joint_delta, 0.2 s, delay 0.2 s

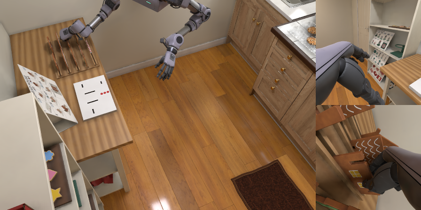R joints -13 26 89 -26 -62 34, 352 -567 72, -27 -54 -80, 89 -45 0, 2, tips 14 38 124, 21 55 125, 5 56 125, -11 40 60, -27 38 55. L joints -52 8 138 -35 -28 90, 297 301 244, 63 -29 -72, -63 -74 -25, 96, tips 15 12 123, 26 -105 124, 5 -106 125, -16 -106 122, -40 -102 103. Torso joints 713. Base. Camera 1150 1001 1425, -45 -37 -81, -63 78 -1

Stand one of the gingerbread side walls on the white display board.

R486530567536447484498t502517494i499492497m500492495r500501498l500501498 L500499500501500499500
